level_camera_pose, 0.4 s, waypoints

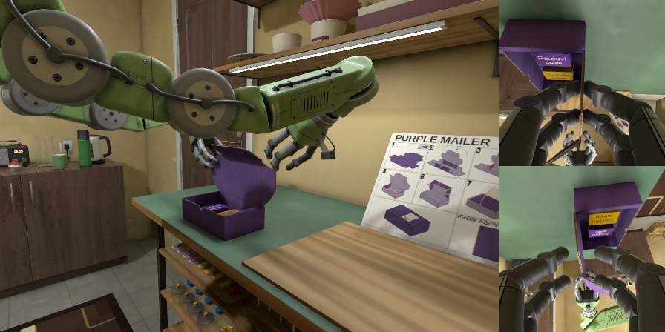R 79 97 694, -48 69 55, -79 -6 -61, 28, tips 19 -22 146, 18 22 147, -18 22 147, -18 -22 147. L -110 141 921, 45 71 -54, 76 1 64, 0, tips 19 6 145, 18 -6 146, -18 -6 146, -18 6 146. Base. Camera 1136, 0 16 99, 100 -1 0
R520524423452569555421494439028t500500500i500500500m500500500r500500500 L473535480545571446576501564000t500500500i500500500m500500500r500500500 B500500500

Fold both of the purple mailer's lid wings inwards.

R518528426454571554424500435028 Lt501473482i499539470m499542466r499461470
